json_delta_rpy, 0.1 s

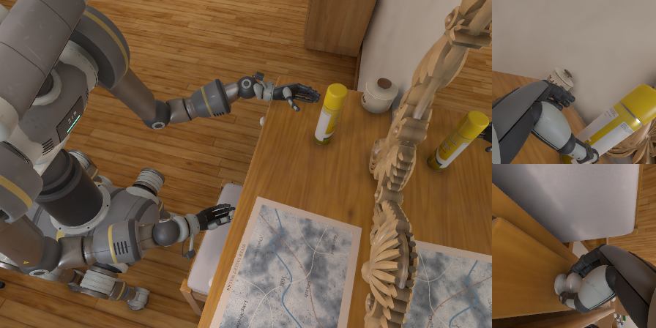R 562 59 35, 86 43 25, 0 50 -87, 21, tips 13 22 104, 18 54 104, 3 57 105, -10 51 102, -23 53 92. L 697 422 201, 82 -57 -1, -57 -82 0, 76, tips 13 5 104, 18 -84 105, 3 -83 105, -10 -85 102, -23 -83 88. Camera 702 -332 940, -14 54 -83, 96 27 1

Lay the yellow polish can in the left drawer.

{"right": {"position": {"x": -5.9, "y": -0.3, "z": 0.9}, "grip": 0.07, "thumb": {"thumb_x": 1.0, "thumb_y": 2.0, "thumb_z": -0.9}}, "left": {"position": {"x": 6.2, "y": -3.7, "z": 0.8}}}
